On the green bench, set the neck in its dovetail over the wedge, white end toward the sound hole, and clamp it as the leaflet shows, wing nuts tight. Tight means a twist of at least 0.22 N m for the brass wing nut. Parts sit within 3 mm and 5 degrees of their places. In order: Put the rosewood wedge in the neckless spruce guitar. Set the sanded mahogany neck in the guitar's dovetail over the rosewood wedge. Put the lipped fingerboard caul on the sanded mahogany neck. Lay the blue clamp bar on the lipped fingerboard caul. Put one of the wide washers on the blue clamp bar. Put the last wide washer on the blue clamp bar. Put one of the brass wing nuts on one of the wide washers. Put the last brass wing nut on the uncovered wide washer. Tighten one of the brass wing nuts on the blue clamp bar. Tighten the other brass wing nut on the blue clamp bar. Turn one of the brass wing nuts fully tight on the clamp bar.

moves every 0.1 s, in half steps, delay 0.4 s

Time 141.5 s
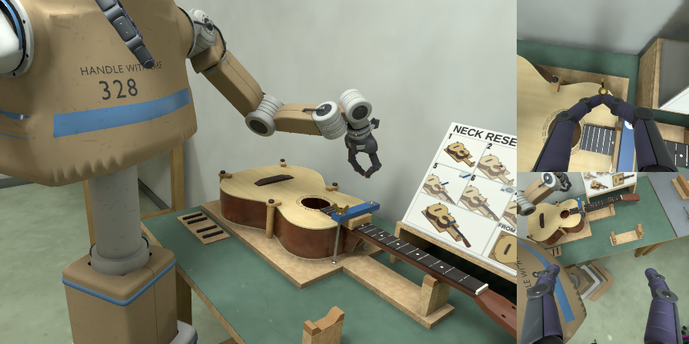C521 R464507383548583529534513407126t500426646i500574647e419472315 L583597510534588534569501427000t500507645i500493646e508560523

L494516485
L495514497
hold
L499500502
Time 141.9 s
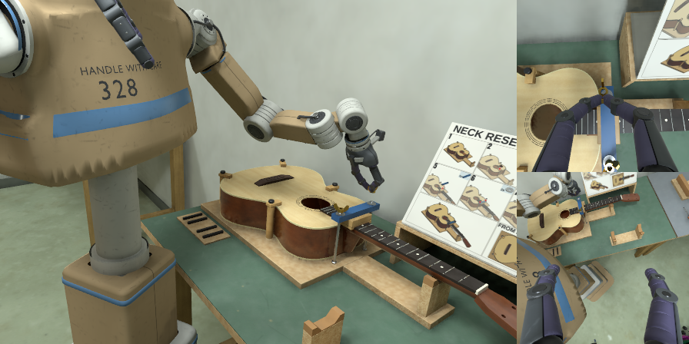C521 R464507383548583529534513407126t500426646i500574647e419472315 L581600496539588528557501418000t500507645i500493646e507562517

hold
hold
hold
hold
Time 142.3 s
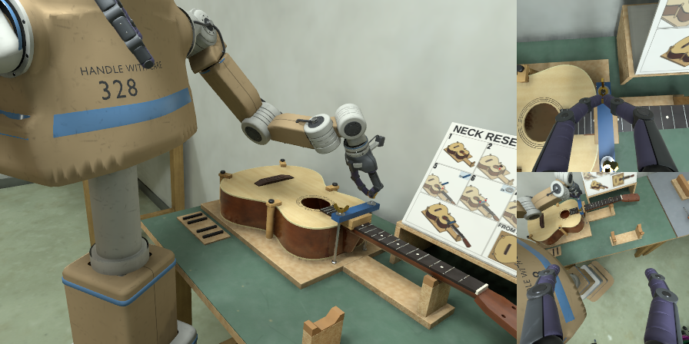C521 R464507383548583529534513407126t500426646i500574647e419472315 L581603495539588528557501418000t500507645i500493646e506563516

hold
L499498504
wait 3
L499502502
L500506502498498500500
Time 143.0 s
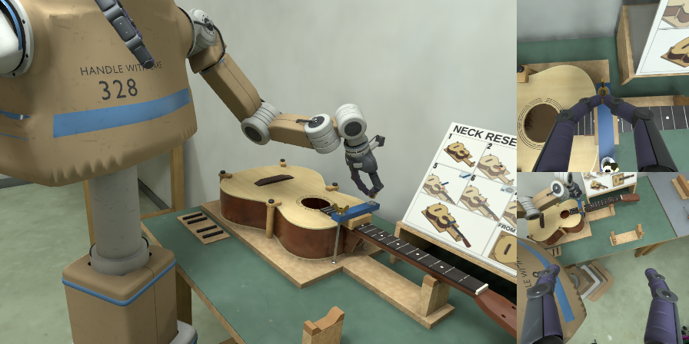C521 R464507383548583529534513407126t500426646i500574647e419472315 L581603496539588528557501418000t500507645i500493646e506563516

L500506502
L498502500
L498500500
hold
hold
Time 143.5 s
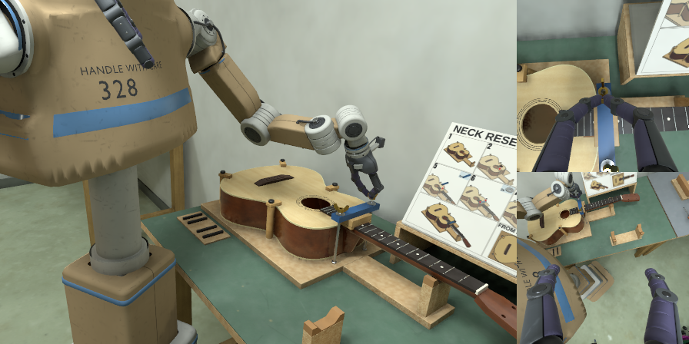C521 R464507383548583529534513407126t500426646i500574647e419472315 L582604496538588527557500418000t500507645i500493646e506564515

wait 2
L498500500502500501500
L498502499
L496502499
L496500501
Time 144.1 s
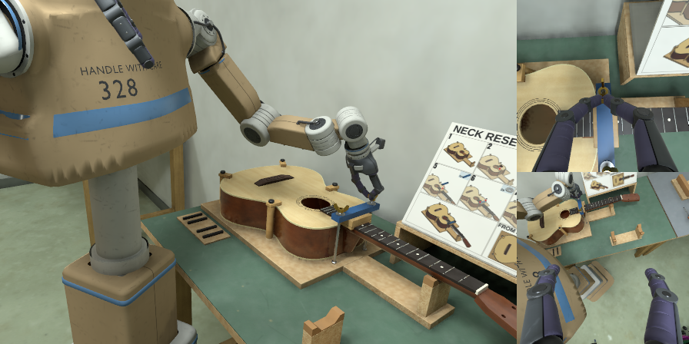C521 R464507383548583529534513407126t500426646i500574647e419472315 L582605496539588527557500418000t500507645i500493646e506564515

L499500502
L498502500
L499502502
L499504502
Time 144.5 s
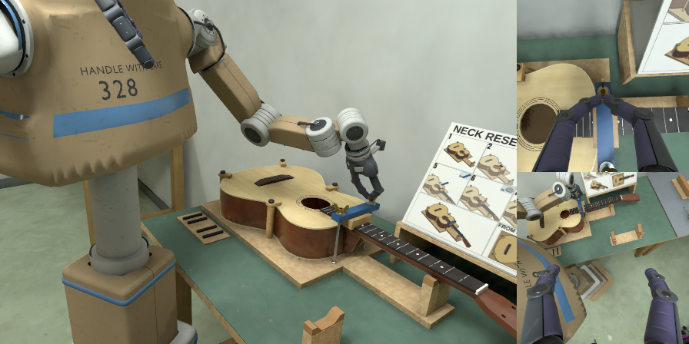C521 R464507383548583529534513407126t500426646i500574647e419472315 L582605495538588528557502418000t500507645i500493646e506564515

hold
hold
Lt500493497i500510496
Lt500501500i500501500
